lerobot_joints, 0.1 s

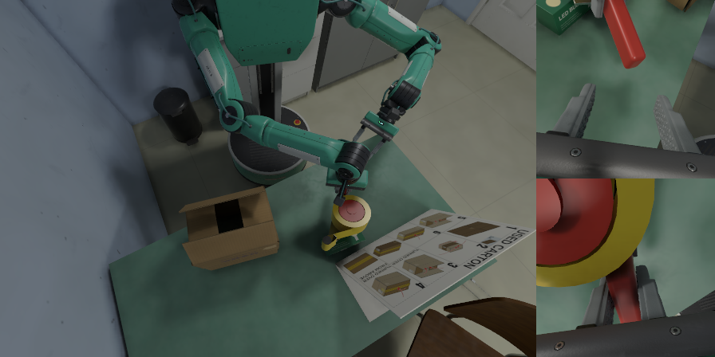R joints 71 -14 -56 48 -126 97 72, 681 170 911, 2 13 -99, -33 -93 -13, 22. L joints 24 62 -25 122 -102 55 -11, 556 259 934, 48 -59 -65, -77 -64 1, 60. Torso joints 598. Base. Camera 944 -89 1658, -41 3 -91, 13 99 -3
{"right_j1.pos": 71.4, "right_j2.pos": -14.2, "right_j3.pos": -56.5, "right_j4.pos": 48.2, "right_j5.pos": -126.0, "right_j6.pos": 96.8, "right_j7.pos": 72.0, "right_grip.pos": 20, "left_j1.pos": 24.2, "left_j2.pos": 62.4, "left_j3.pos": -25.3, "left_j4.pos": 121.7, "left_j5.pos": -102.1, "left_j6.pos": 55.2, "left_j7.pos": -11.1, "left_grip.pos": 55, "t1.pos": 598.3, "forward.pos": 0.0, "left.pos": 0.0, "turn_left.pos": 0.0}

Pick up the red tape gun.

{"right_j1.pos": 69.9, "right_j2.pos": -13.9, "right_j3.pos": -56.7, "right_j4.pos": 50.6, "right_j5.pos": -124.8, "right_j6.pos": 98.2, "right_j7.pos": 82.7, "right_grip.pos": 0, "left_j1.pos": 23.7, "left_j2.pos": 62.2, "left_j3.pos": -24.9, "left_j4.pos": 121.7, "left_j5.pos": -102.2, "left_j6.pos": 55.3, "left_j7.pos": -11.3, "left_grip.pos": 55, "t1.pos": 599.7, "forward.pos": 0.0, "left.pos": 0.1, "turn_left.pos": 0.0}
